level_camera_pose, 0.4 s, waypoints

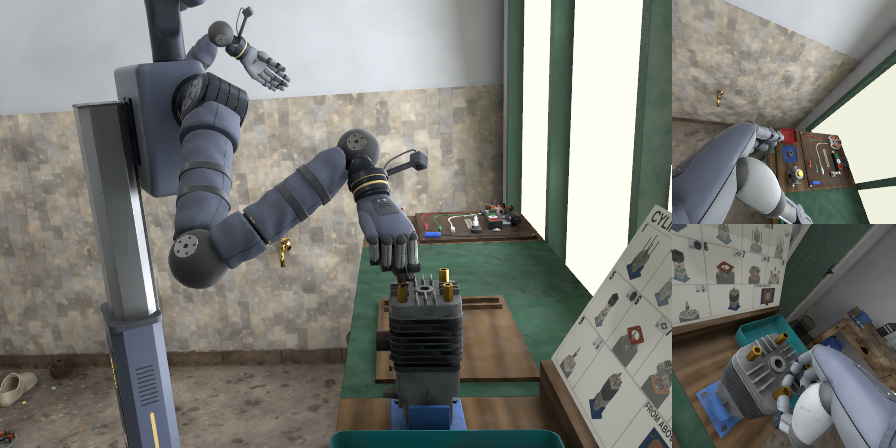R 78 333 880, 1 100 0, 34 0 -94, 2, tips 17 34 106, 19 58 108, 7 45 63, -10 42 56, -22 41 51. L -159 21 1869, 82 54 -17, 1 -32 -95, 96, tips 15 12 123, 21 -106 124, 4 -106 125, -13 -107 122, -28 -104 102. Base. Camera 576, -2 26 97, 100 7 0
R520583470501600500534500406002t500500500i500500500m500500500r500500500l500500500 L460505717582554483501468405096t500500500i500500500m500500500r500500500l500500500 B500500500

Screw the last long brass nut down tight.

R520583470500600500539500408002t500499500i500501500m500499501l501498502 L461505717
